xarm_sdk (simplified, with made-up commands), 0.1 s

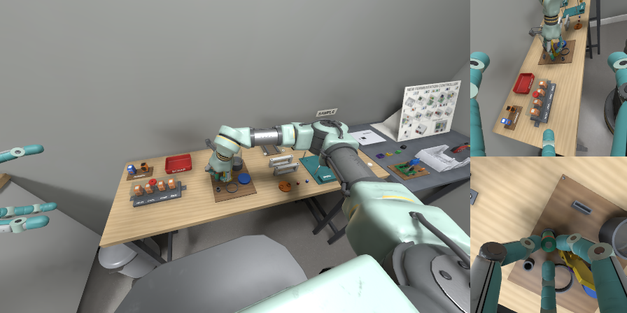R 537 -91 67, 31 14 -94, -6 -98 -17, 27, tips 0 -17 146, 15 9 147, -26 15 147. L 378 277 323, 33 -85 -42, -91 -41 9, 142, tips 0 82 147, 71 -41 147, -71 -41 147. Base. Camera 103 -24 582, 68 -23 -70, -31 -95 0
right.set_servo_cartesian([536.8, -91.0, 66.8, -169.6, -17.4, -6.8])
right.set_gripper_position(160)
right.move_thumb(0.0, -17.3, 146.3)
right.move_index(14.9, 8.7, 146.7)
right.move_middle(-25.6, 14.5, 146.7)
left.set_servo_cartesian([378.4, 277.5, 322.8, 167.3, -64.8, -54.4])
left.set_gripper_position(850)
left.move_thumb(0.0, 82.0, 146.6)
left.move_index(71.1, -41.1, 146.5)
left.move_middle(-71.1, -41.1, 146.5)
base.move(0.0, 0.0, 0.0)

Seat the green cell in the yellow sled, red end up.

right.set_servo_cartesian([536.6, -90.7, 87.9, -169.6, -17.5, -6.8])
right.set_gripper_position(71)
right.move_thumb(0.0, -13.7, 144.7)
right.move_index(11.4, 4.1, 144.8)
right.move_middle(-25.4, 14.8, 147.3)
left.set_servo_cartesian([378.4, 277.6, 322.8, 167.4, -64.8, -54.5])
base.move(0.0, -0.1, 0.0)
